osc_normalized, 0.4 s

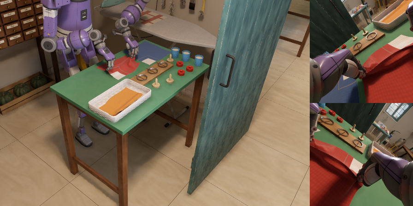R 321 -49 847, 0 0 -100, 100 2 0, 0, tips 15 39 123, 22 47 125, 4 46 125, -13 47 122. L 321 153 850, -1 -1 -100, -100 -2 1, 0, tips 15 -41 126, 22 -53 127, 8 -51 126, -13 -47 122. Base. Camera 1549 -1184 1853, -47 63 -61, 77 63 5

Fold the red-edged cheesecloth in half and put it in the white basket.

[-0.001, 0.001, 0.031, 0.000, 0.000, 0.000, 1.00, 0.000, 0.000, 0.000, 0.000, 0.000, 0.000, 0.000, 0.000, 0.000, 0.000, 0.000, 0.000, -0.001, 0.000, 0.024, 0.000, 0.000, 0.000, 1.00, 0.000, 0.000, 0.000, 0.000, 0.000, 0.000, 0.000, 0.000, 0.000, 0.000, 0.000, 0.000, 0.000, 0.000, 0.000]
